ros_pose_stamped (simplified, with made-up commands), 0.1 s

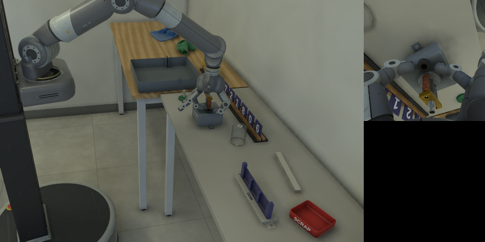R 673 -247 73, 0 0 -100, -73 68 0, 37, tips 0 -31 157, 30 114 166, 0 29 160, -30 116 164. Base. Camera -16 -1429 829, 37 78 -51, 91 -41 4
pose: {position: {x: 0.6731, y: -0.2473, z: 0.0731}, orientation: {x: -0.401, y: 0.916, z: 0.002, w: 0.000}}
gripper: {position: 0.0371}
thumb: {thumb_x: 0.0000, thumb_y: -0.0313, thumb_z: 0.1573}
index: {index_x: 0.0303, index_y: 0.1140, index_z: 0.1661}
middle: {middle_x: 0.0000, middle_y: 0.0291, middle_z: 0.1596}
ring: {ring_x: -0.0303, ring_y: 0.1161, ring_z: 0.1643}
base: {forward: 0.0000, left: 0.0000, turn_left: 0.000}

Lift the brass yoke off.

pose: {position: {x: 0.6732, y: -0.2474, z: 0.1010}, orientation: {x: -0.401, y: 0.916, z: 0.002, w: 0.000}}
gripper: {position: 0.0484}
thumb: {thumb_x: 0.0000, thumb_y: -0.0368, thumb_z: 0.1585}
index: {index_x: 0.0303, index_y: 0.1190, index_z: 0.1621}
middle: {middle_x: 0.0000, middle_y: 0.0350, middle_z: 0.1606}
ring: {ring_x: -0.0303, ring_y: 0.1241, ring_z: 0.1573}
